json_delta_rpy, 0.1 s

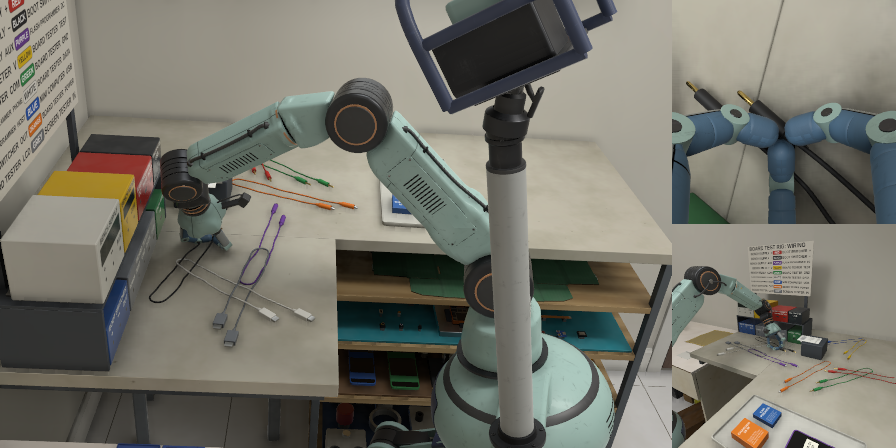R 548 -58 855, 3 -54 -84, -5 84 -54, 6, tips 0 -13 131, 10 4 132, -9 3 132. Base. Camera -55 1137 1683, 24 -83 -51, -95 -31 6

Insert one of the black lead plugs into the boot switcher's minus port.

{"arm": {"position": {"x": -0.4, "y": 0.1, "z": 5.1}, "rotation": {"roll": 0.2, "pitch": -0.1, "yaw": -0.1}, "grip": 0.00, "thumb": {"thumb_x": 0.0, "thumb_y": 1.0, "thumb_z": -0.7}, "index": {"index_x": -0.9, "index_y": -0.4, "index_z": -0.6}, "middle": {"middle_x": 1.0, "middle_y": -1.1, "middle_z": -0.3}}}
